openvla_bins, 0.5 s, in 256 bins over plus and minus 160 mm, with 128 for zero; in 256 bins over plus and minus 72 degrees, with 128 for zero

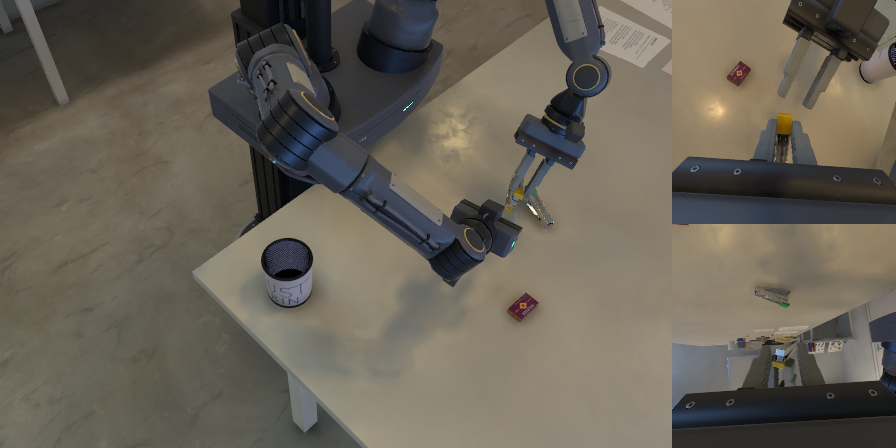R 297 -21 1285, 50 -29 81, -82 -45 34, 30. L 336 -66 1297, -40 82 41, -90 -43 -2, 17. Base. Camera 1923, 0 -61 -79

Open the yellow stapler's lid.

137 117 137 128 128 128 1 119 128 125 124 166 131 1 128 128 128
